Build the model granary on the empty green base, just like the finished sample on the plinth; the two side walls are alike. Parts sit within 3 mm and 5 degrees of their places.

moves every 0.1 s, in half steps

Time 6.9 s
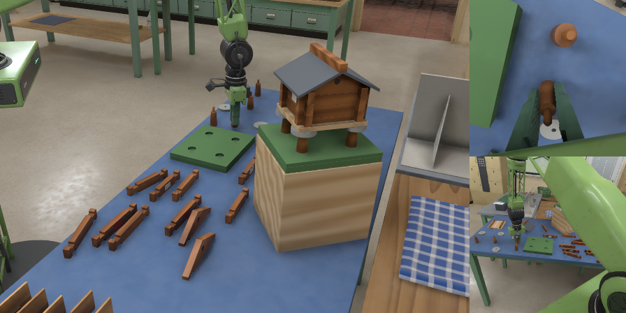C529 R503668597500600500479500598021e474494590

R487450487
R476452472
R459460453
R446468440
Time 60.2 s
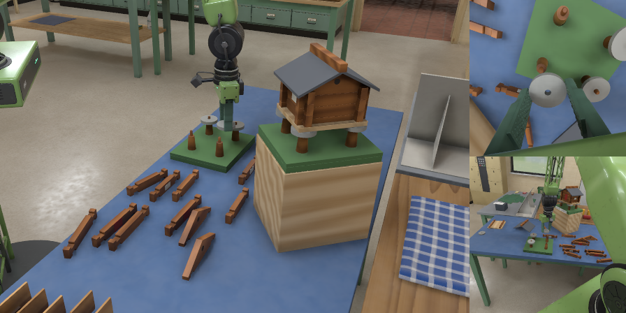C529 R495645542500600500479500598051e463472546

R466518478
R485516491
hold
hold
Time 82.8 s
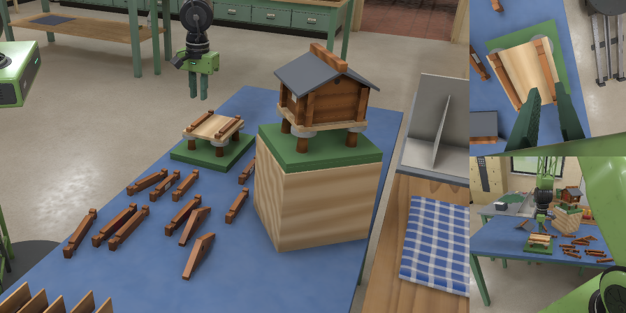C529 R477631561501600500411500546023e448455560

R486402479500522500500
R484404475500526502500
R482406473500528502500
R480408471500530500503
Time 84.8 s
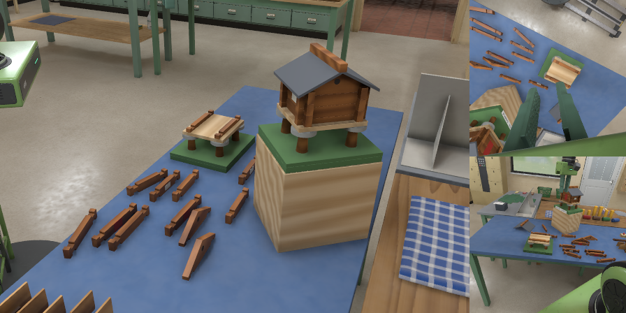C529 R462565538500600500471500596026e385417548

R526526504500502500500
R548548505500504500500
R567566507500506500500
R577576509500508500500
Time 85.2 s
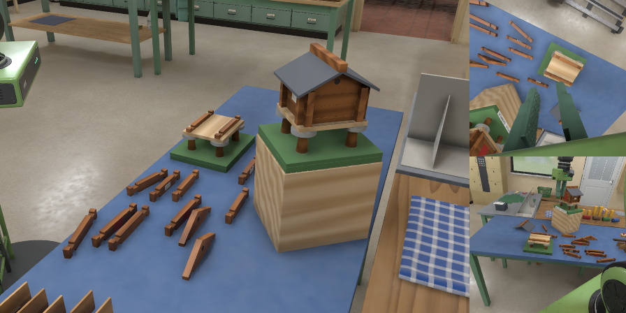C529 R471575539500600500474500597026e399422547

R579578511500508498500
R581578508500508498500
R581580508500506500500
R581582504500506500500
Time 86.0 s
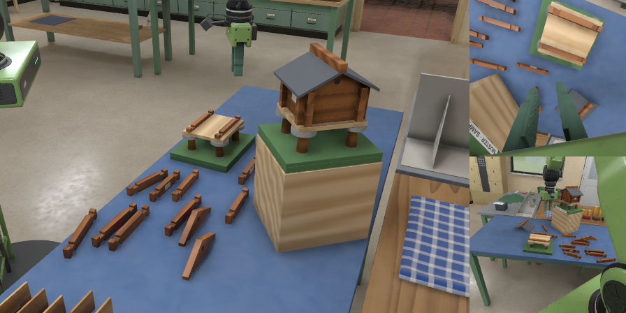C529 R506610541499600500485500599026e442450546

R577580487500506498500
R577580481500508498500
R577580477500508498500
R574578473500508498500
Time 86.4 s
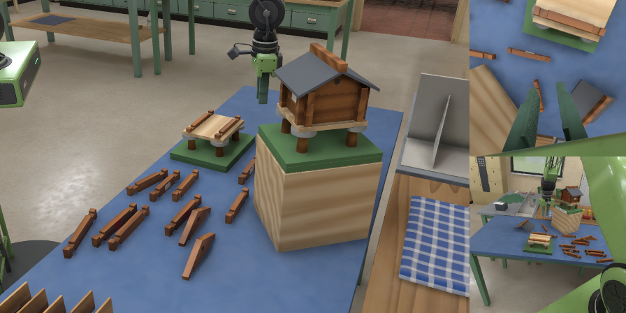C529 R523627538500600500491500600026e459468544

R574578469500506498500
R574580467500506498500
R574580467500508498500
R572578467500508498500
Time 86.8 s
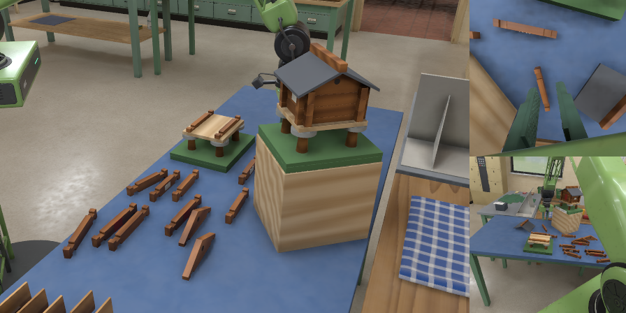C529 R539645531500600500496500600026e473487539

R570580467500506498500
R556576474500506500500
R537566483
R519544491
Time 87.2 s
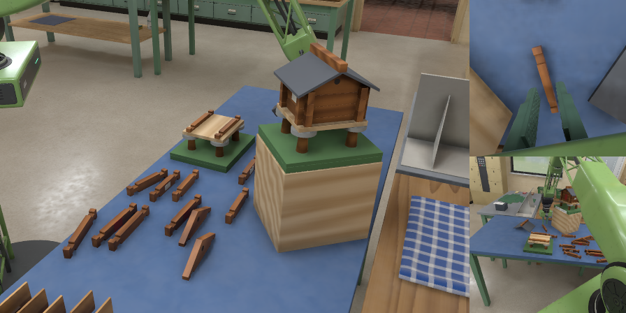C529 R551661526499600501500499600026e483505535

hold
hold
R500498500
hold
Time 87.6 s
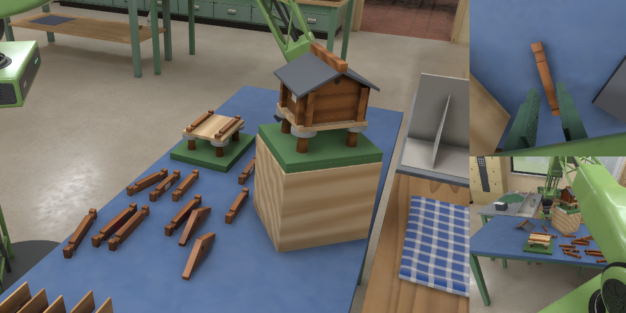C529 R552663526500600500500500600026e484507535

hold
hold
R500498502
hold
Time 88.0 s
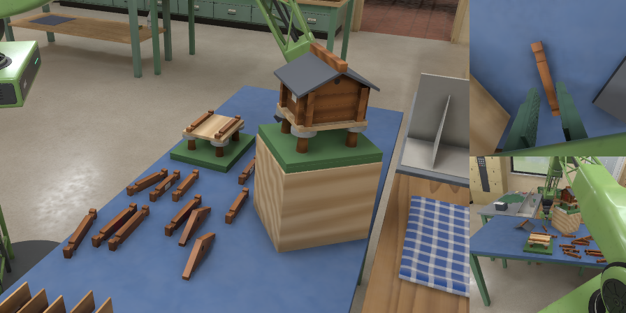C529 R552663526500600500500500600026e484507535

hold
hold
R500520500
R500540500
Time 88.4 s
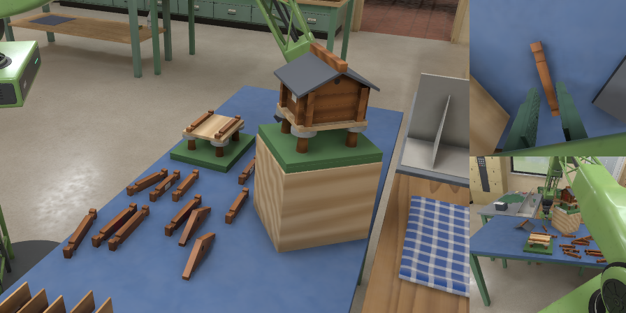C529 R552664526500600500500500600026e484508535

R500544500
R498534500
R500520500
R502514500
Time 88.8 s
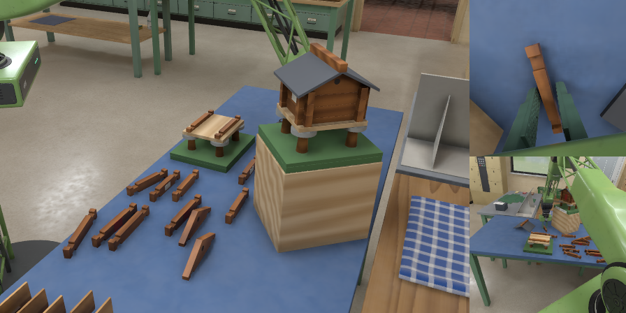C529 R552672526500600500500500600026e487514534

hold
hold
R498500500500500500475
hold
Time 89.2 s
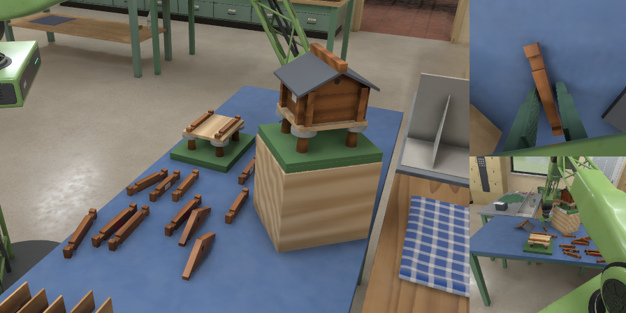C529 R552673526500600500500500600023e487514534

R500500500
hold
hold
hold
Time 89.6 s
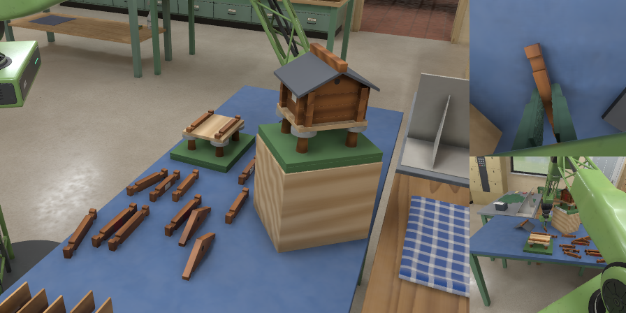C529 R552673526500600500500500600013e487514534

R500474500
R498446502
R491418513500502498500
R484408527500504500500
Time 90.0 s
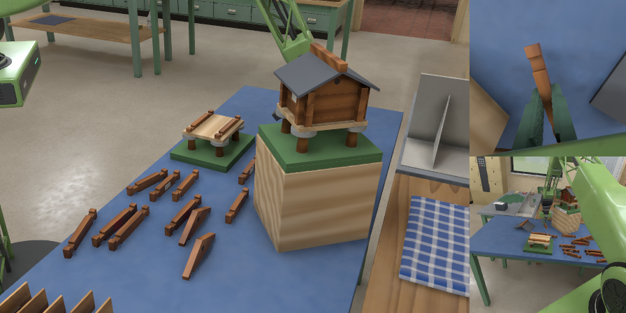C529 R550660528501600500501500600013e483506535

R469414548500508502500
R458430565500512502500
R449450580500516500500
R442466586500518500500
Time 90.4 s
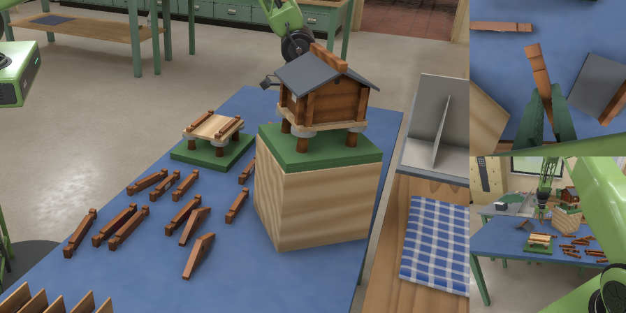C529 R540646543501600500511500599013e475489545

R434476585500518502500
R425478579500518502500
R417476570500518502500
R410476562500518500500
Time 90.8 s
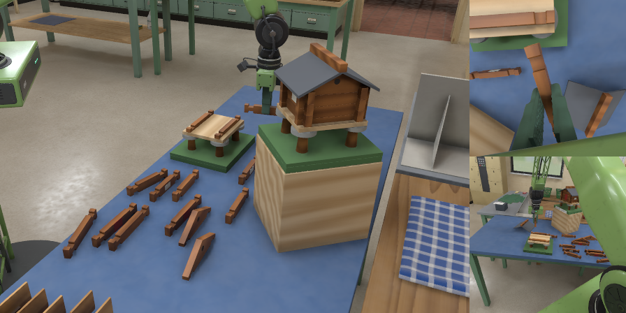C529 R523641559500600500525500597013e468478557

R405480553500518500500
R401480545500518502500
R400484537502518502500
R406492533502516502500
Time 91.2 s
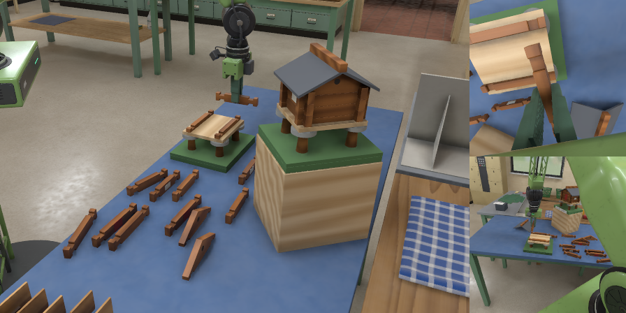C529 R502637568501600500538500593013e459468564

R432506525500512502500
R459520515
R482518507500502502500
hold
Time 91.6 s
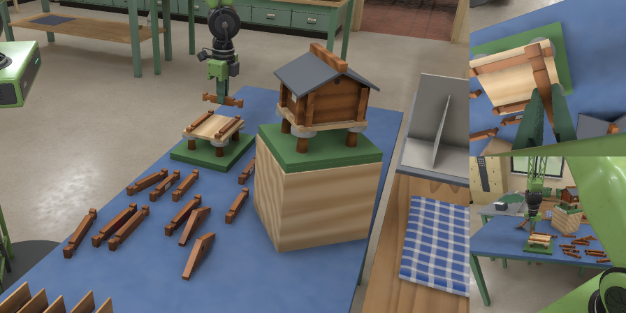C529 R494640571500600500542500591013e459467567

hold
hold
hold
hold
R500520500
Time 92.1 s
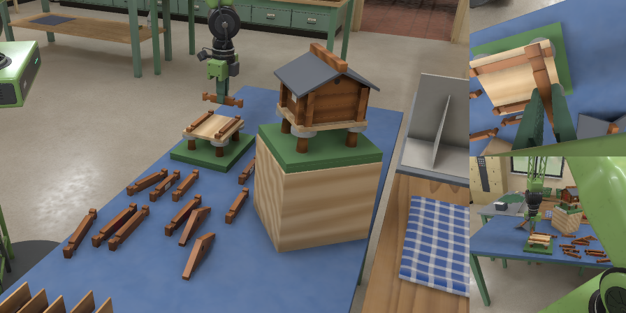C529 R494640571500600500542500591013e459467567

R500540500500500498500
R500544500
R500532500
R500520500
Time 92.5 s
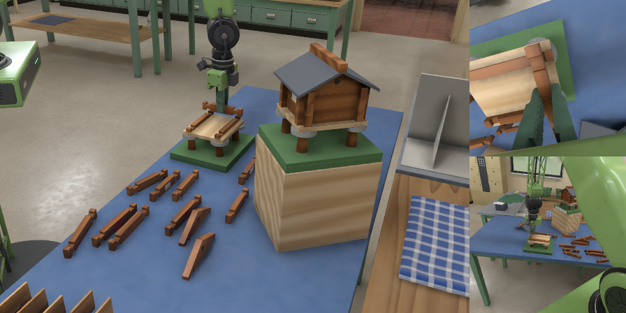C529 R494648571500600500542500591013e464473568

R500516500
R500516500
R500518498
R500514500
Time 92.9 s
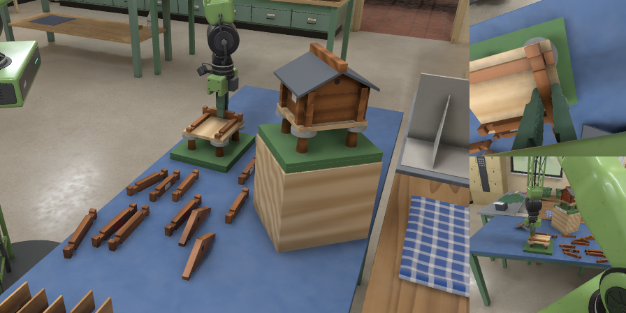C529 R494652571500600500542500591013e466476568

R500504500
hold
hold
R500502500500500500510
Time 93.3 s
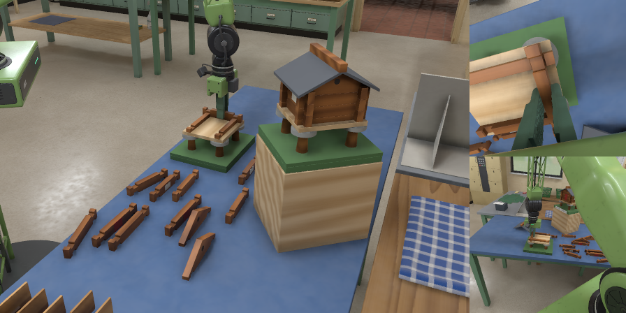C529 R494652571500600500542500591013e466477568

hold
hold
hold
R500490500500504500500
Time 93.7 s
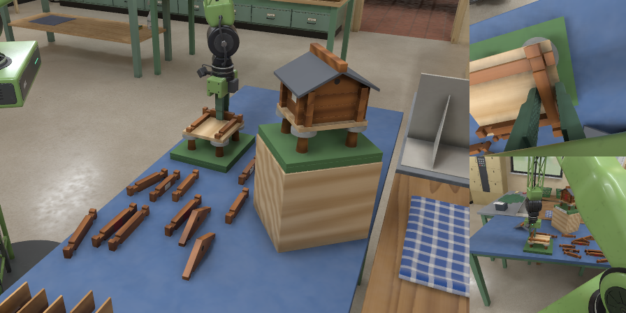C529 R494652571500600500542500591023e466477568

R500474500500508500500
R500456504500522500500
R501444512500540500500
R501440520500550500503
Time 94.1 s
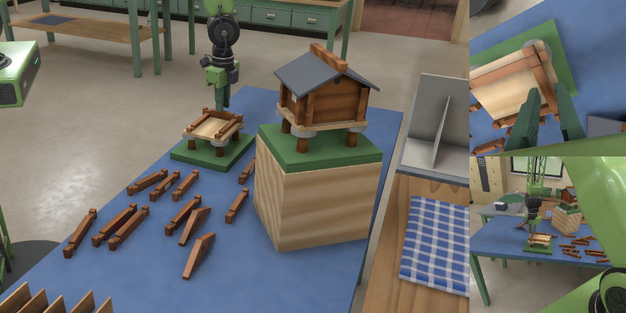C529 R494644572501600500557500582023e461470568

R500440524500554500500
R502448522500548502500
R501460518500536502500
R501476512500524500500
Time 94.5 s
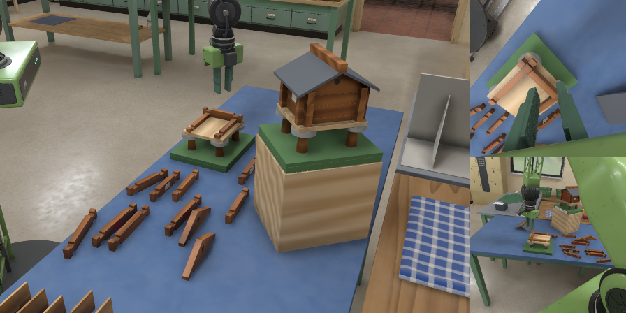C529 R494633576500600500581500558026e453462571

hold
hold
hold
R500500500
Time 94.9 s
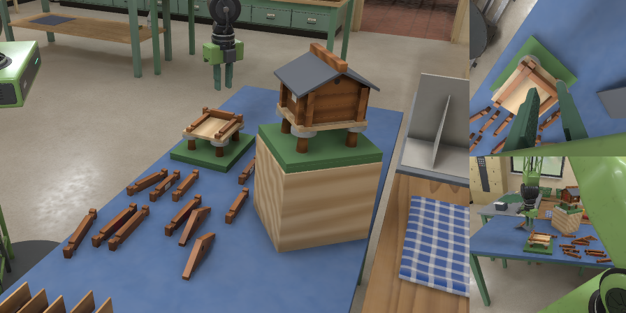C529 R494632577500600500584500554026e452461572

B498498499
B494491497
B487481493
B479471488
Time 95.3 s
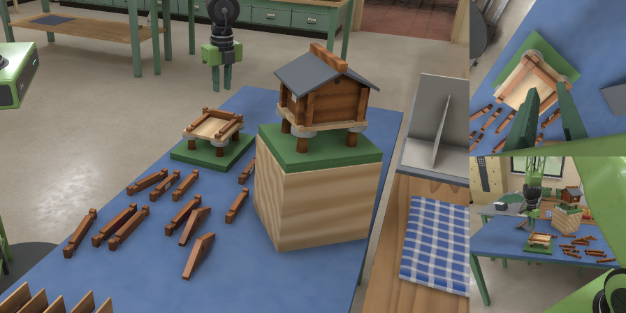C529 R493632571500600500585500553026e451461566

B474461484
B470454482
B466450481
B465447480
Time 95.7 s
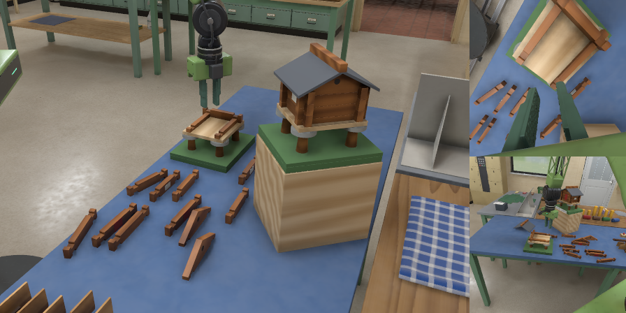C529 R484631540500600500587500549026e442461538

B467445479
B469446479
B471449480
B474455483
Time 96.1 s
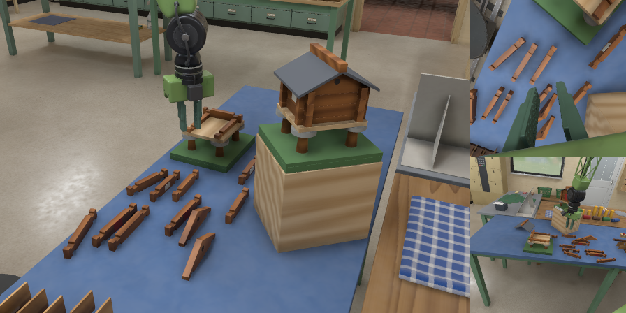C529 R474631504500600500590500543026e432461503

B479462486
B486470489
B491481493
B495492497
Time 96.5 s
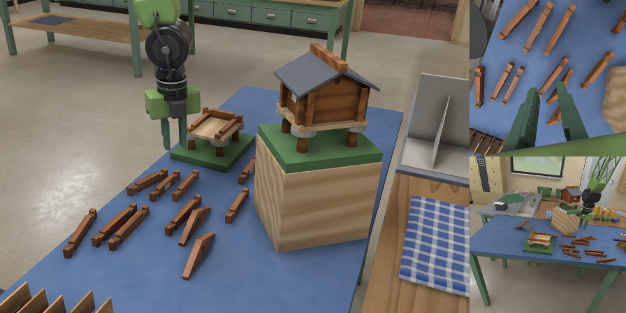C529 R468632483500600500592500540026e426461485

hold
hold
hold
hold
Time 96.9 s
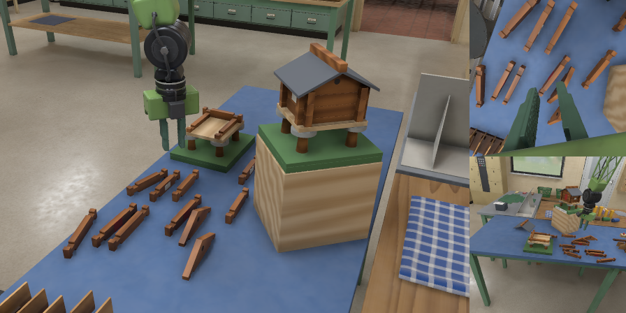C529 R468631483500600500592500540026e426461484

hold
hold
hold
R503514512500510500500
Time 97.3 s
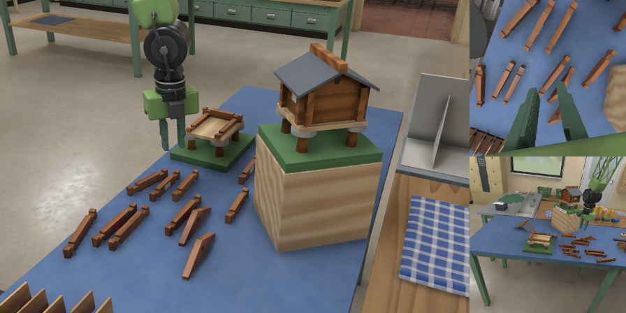C529 R468632483500600500592500539026e426461484

R506530526500522500500
R509548539500536500500
R509558547500550500500
R510564551500558500500
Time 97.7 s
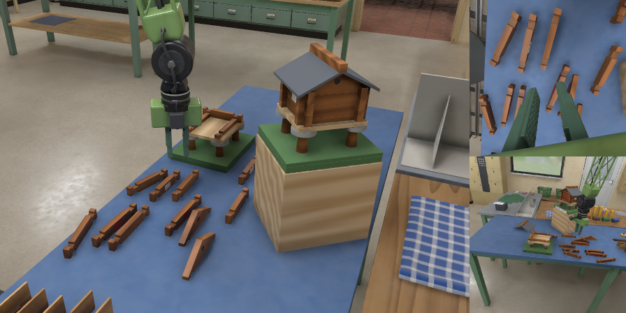C529 R470643492500600500600500509026e433468490

R510566553500558500500
R508570554500558500500
R510574551500554500500
R509566535500538500500
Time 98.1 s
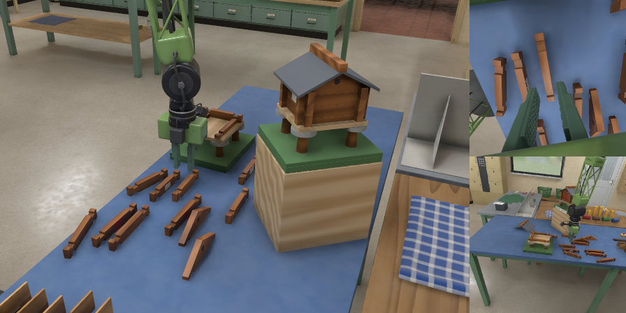C529 R472658503499600500595501469026e442481500

R503550520500520498500
R501526508
hold
R500500500
hold
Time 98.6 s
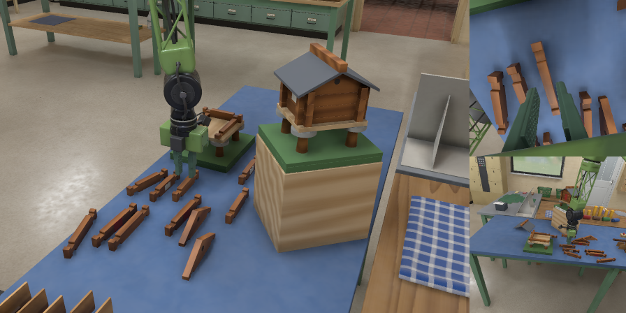C529 R472663505500600500593500464026e446487502

hold
hold
R500520500
R500540500
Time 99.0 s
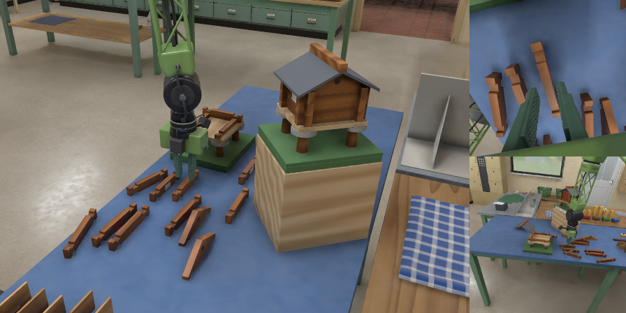C529 R472666505500600500593500464026e447489503

R502544500
R500534500
R500520500502502500500
R500512500
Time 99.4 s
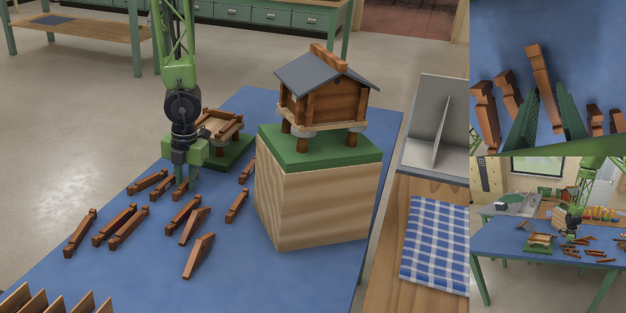C529 R472672505500600501593500463026e451495503

R500504500500500500500
R500502500
hold
R500500500500500500474
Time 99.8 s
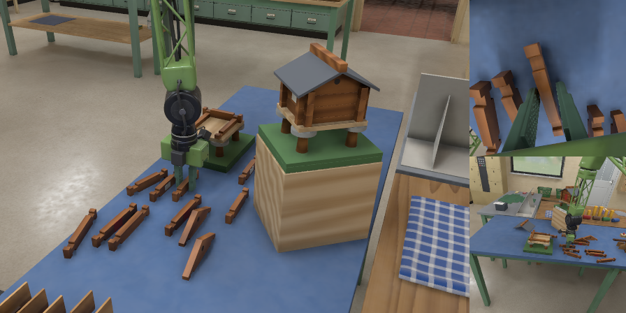C529 R472673505500600500593500463026e451496503

hold
hold
hold
hold
hold
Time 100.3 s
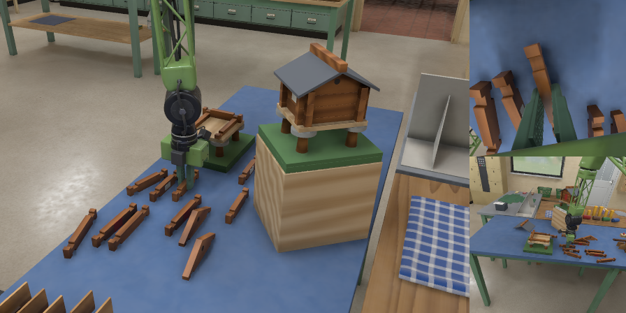C529 R472673505500600500593500463013e451496503

R500478500
R500452502500498500500
R495426514500488500500
R492416531500474500500
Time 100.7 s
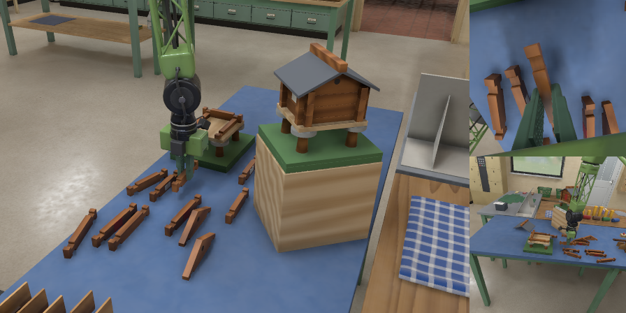C529 R472664506500600500594500467013e446488503

R485426547500458500500
R484444557500446500500
R486460561500440502500
R490466563500438502500
